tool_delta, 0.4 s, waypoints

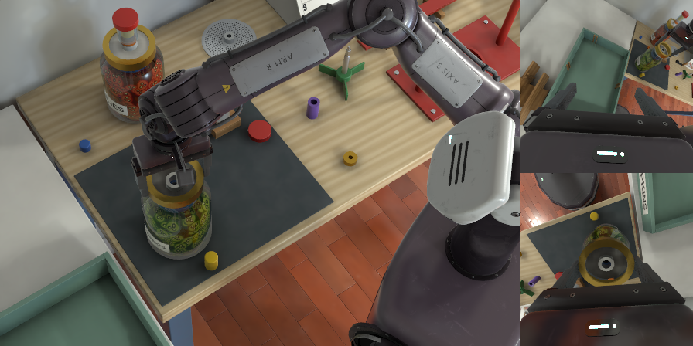R -94 1234 719, 0 100 0, -92 0 -39, 96. L -104 1080 237, -36 73 58, 65 -25 72, 110. Base. Camera 1433, 3 86 51, 100 -4 0

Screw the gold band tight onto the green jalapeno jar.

R500500512500500500489 L500500500500500500500 B500500500
